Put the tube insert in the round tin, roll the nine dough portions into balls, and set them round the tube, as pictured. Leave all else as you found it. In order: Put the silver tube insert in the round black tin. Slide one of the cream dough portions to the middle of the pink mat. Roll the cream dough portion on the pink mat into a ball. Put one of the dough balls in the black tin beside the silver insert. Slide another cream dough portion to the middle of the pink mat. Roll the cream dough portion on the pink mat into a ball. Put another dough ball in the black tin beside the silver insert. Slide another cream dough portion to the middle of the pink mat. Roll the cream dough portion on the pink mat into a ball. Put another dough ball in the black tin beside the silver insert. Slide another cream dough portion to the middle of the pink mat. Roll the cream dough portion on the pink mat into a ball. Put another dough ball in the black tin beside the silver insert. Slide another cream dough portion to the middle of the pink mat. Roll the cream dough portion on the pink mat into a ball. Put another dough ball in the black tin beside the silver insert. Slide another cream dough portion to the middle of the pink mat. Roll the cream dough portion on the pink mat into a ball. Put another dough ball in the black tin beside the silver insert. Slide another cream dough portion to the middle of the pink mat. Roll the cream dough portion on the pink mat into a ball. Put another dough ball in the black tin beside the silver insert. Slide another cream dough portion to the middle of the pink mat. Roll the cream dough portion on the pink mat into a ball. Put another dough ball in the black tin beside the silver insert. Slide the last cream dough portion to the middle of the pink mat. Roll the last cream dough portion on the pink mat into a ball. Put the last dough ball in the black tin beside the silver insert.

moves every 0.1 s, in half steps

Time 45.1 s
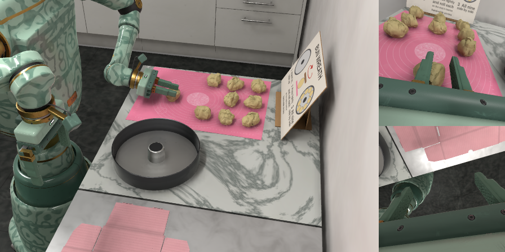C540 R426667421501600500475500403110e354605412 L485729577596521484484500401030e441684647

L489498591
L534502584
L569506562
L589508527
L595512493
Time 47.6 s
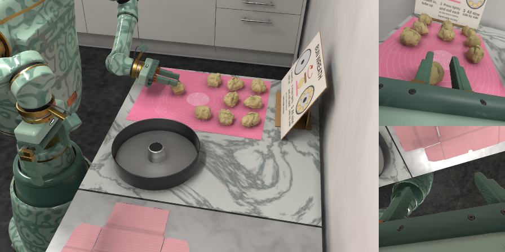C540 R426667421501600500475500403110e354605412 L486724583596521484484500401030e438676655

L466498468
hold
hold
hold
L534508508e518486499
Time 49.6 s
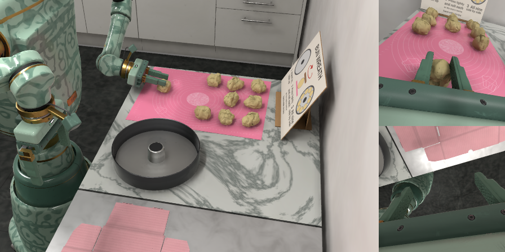C540 R426666421501600500475500403110e354605412 L478729593597521484484500401030e434676658

L580504552
L595510517
L592510478
L578508444
L541506420e542540446
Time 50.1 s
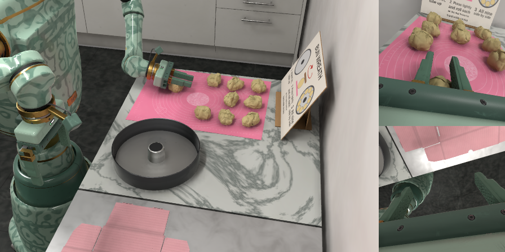C540 R426666421501600500475500403110e354605412 L501731590597521484484500401030e440673656

L501502407
L457496418
L421492445
L401490482
L400490516
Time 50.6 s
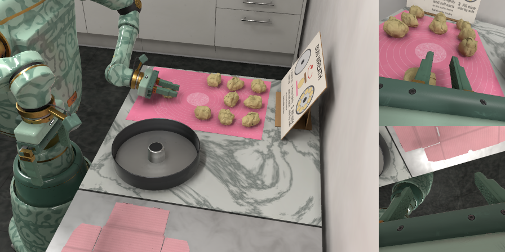C540 R426667421501600500475500403110e354605412 L485729576596521484484500401030e440684647

L418494554e461484540
L446498581e469460552
L491500592
L535502587
L572504561
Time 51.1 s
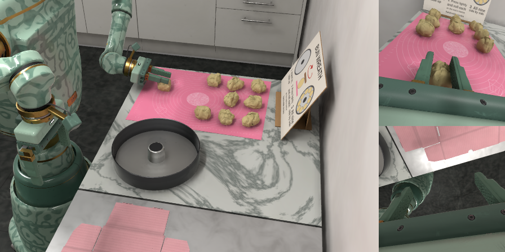C540 R426666421501600500475500403110e354605412 L481729596597521484484500401030e433673660

L592508529
L592510487
L581510452e543520460
L546508428
L511506418
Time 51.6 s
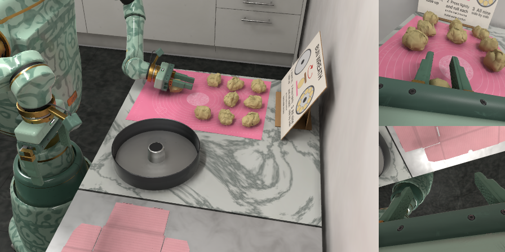C540 R426667421501600500475500403110e354605412 L501732587597521484484500401030e442674653

L488500436
L481492459
L484476480
L487462494
L465468496
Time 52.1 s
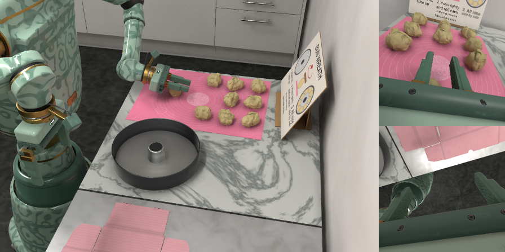C540 R426666421501600500475500403110e354605412 L497726579596521485484500401030e443678650

L434484491e485512504
L420490490
L424492489
L453494493
L484498497
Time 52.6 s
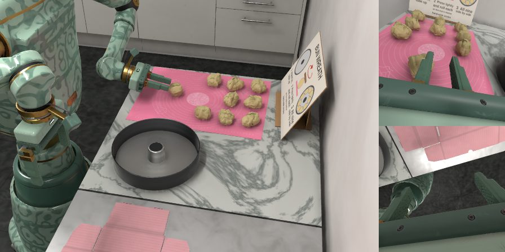C540 R426666421501600500475500403110e354605412 L480724577596521484484500401030e438683650

hold
L500500500
L503500503
L525504528
L545510552
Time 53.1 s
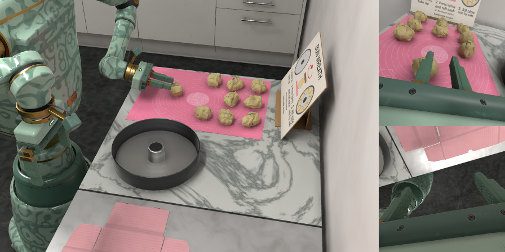C540 R426667421501600500475500403110e354605412 L484725580597521484484500401030e438681652

L534522538
L513530516
L507518520
L518502538
L549500549e509460519
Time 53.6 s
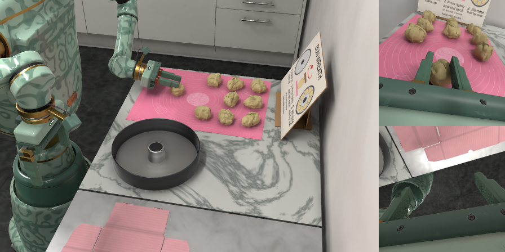C540 R426666421501600500475500403110e354605412 L490729589597521484484500401030e437676656

L577506544e520464509
L593510511
L591512476
L569514440
L541512415
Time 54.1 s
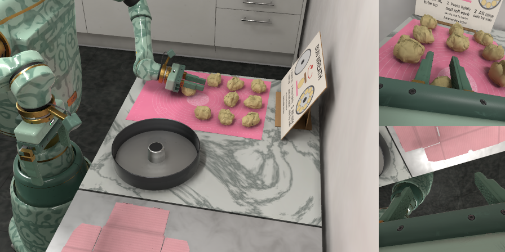C540 R426666421501600500475500403110e354605412 L512732585597521484484500401030e445675651

L494502408
L452492419e509538458
L420488448e491530481
L404488481
L404488520
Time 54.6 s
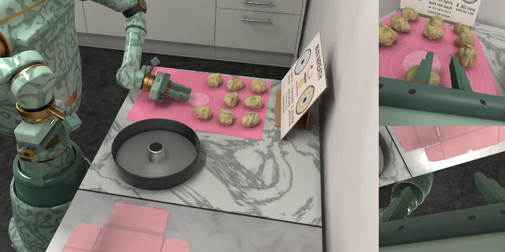C540 R426667421501600500475500403110e354605412 L495729571596521484484500401030e445684643

L416492553
L451496579
L491500592
L536502583e497442542
L572504561
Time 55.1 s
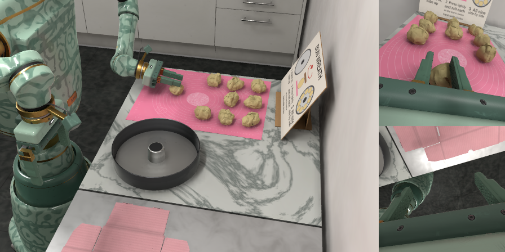C540 R426666421501600500475500403110e354605412 L493729591597521484484500401030e438674656

L591510526
L593512490
L580510451
L555510423
L512504411e531538442
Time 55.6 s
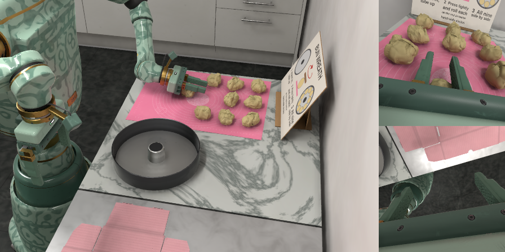C540 R426667421501600500475500403110e354605412 L513732581597521484484500401030e446676648

L468494412e517538451
L432490436
L408490467
L401490508
L410490542
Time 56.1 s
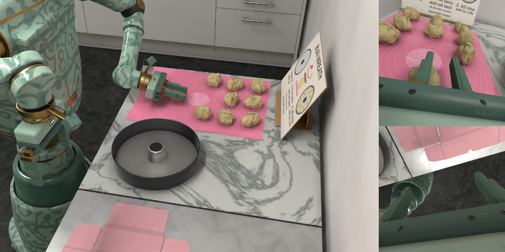C540 R426667421501600500475500403110e354605412 L492729573596521484484500401030e444684644

L438494574
L474500591e475452559
L519502588e490442548
L559502571
L586506539
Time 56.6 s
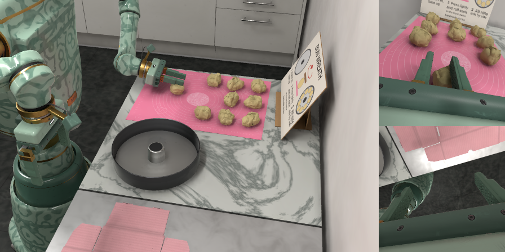C540 R426666421501600500475500403110e354605412 L495729593597521484484500401030e438673657

L596510504
L588510466
L567510435
L525504415e538536442
L484498410e524538445
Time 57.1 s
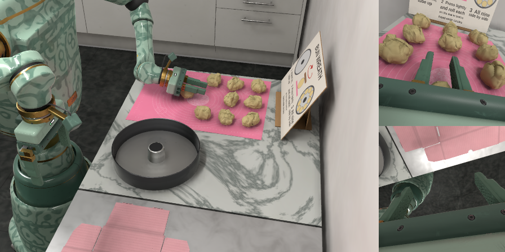C540 R426667421501600500475500403110e354605412 L511731579597521484484500401030e447677647

L447494430e502536464
L427492458
L435494483
L456492501
L477478503
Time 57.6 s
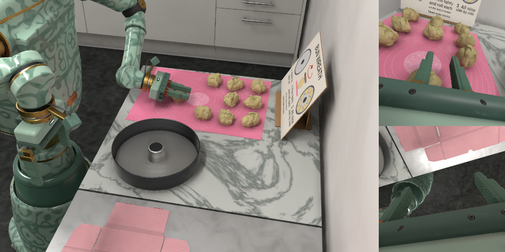C540 R426666421501600500475500403110e354605412 L498729571596521484484500401030e445684643

L484466502
L453472497
L420486494
L439494496
hold
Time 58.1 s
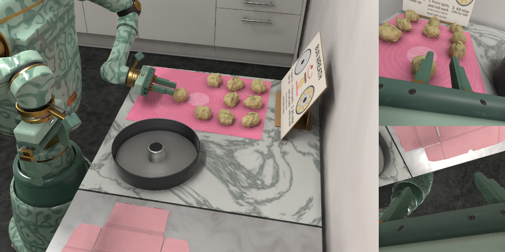C540 R426666421501600500475500403110e354605412 L485724570596521484484500401030e440686645

hold
hold
L534508508e518486499
L569516516
L584518518
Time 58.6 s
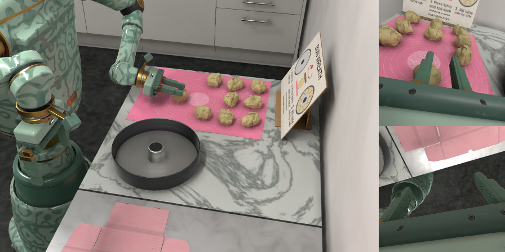C540 R426666421501600500475500403110e354605412 L495726572597521484484500401030e443683645

L577518518
L547524512
L513528501
L492514479
L478498460
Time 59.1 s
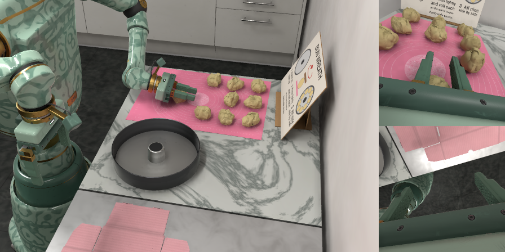C540 R426666421501600500475500403110e354605412 L502731571597521484484500401030e446683643

L451492453e496528474
L422490458e483534478
L405490488e467528501
L405492525e457514525
L427496560e459488550
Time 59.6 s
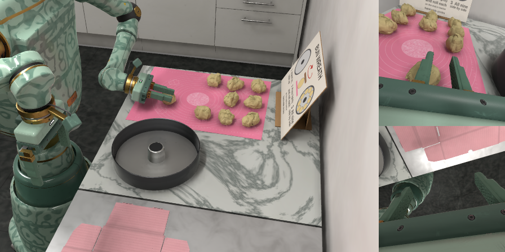C540 R426667421501600500475500403110e354605412 L481729568596521484484500401030e440689642

L454502583e467466562
L498502591e484446563
L543498583e501436553
L577502555
L593508522
